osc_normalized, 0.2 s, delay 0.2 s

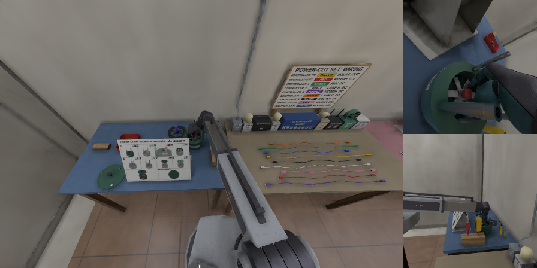R 647 425 85, 21 -3 -98, -39 92 -11, 22, tips 15 19 121, 16 75 123, 6 36 87, -9 31 78, -18 32 71. Base. Camera 29 192 893, 62 17 -77, 27 -96 0

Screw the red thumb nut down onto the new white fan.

[0.001, -0.001, 0.000, -0.001, 0.011, 0.626, 0.54, 0.000, 0.000, 0.000, 0.000, 0.000, 0.000, 0.000, 0.000, 0.000, 0.000, 0.000, 0.000, 0.000, 0.000, 0.000, 0.000, 0.000, 0.000]
